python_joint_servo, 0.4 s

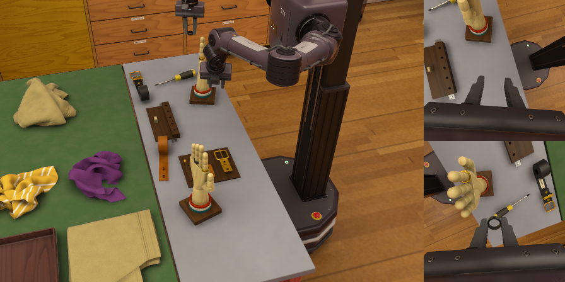R joints 142 53 -128 121 -80 27 81, 409 -247 293, 1 0 -100, 94 -35 1, 23. L joints 108 43 -106 120 -58 23 -119, 381 42 224, -15 -40 -90, -94 35 0, 35. Torso joints 740. Camera 808 1482 1295, -20 -71 -67, -96 27 1
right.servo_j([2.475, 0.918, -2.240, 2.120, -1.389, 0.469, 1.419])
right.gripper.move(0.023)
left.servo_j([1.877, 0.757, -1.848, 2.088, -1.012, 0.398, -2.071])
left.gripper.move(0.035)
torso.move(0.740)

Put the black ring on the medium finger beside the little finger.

right.servo_j([2.585, 0.818, -2.161, 2.222, -1.349, 0.636, 1.627])
right.gripper.move(0.000)
left.servo_j([1.879, 0.755, -1.846, 2.084, -1.014, 0.403, -2.070])
torso.move(0.738)
